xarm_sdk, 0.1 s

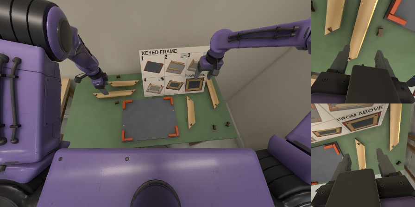R 515 -255 208, 0 0 -100, 4 -100 0, 62. L 500 305 119, -1 0 -100, -97 -25 1, 62. Base. Head 0 64. Camera 112 0 707, 44 0 -90, 0 -100 0
right.set_servo_cartesian([515.5, -255.3, 208.0, -179.9, 0.1, 2.0])
right.set_gripper_position(561)
left.set_servo_cartesian([499.6, 304.8, 119.3, 179.6, 0.1, -75.4])
left.set_gripper_position(561)
base.move(0.0, 0.0, 0.0)
head.move(0.0, 64.1)

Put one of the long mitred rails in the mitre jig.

right.set_servo_cartesian([520.7, -311.8, 160.4, -179.9, 0.1, 2.4])
left.set_servo_cartesian([518.6, 285.9, 74.6, 180.1, 0.0, -83.1])
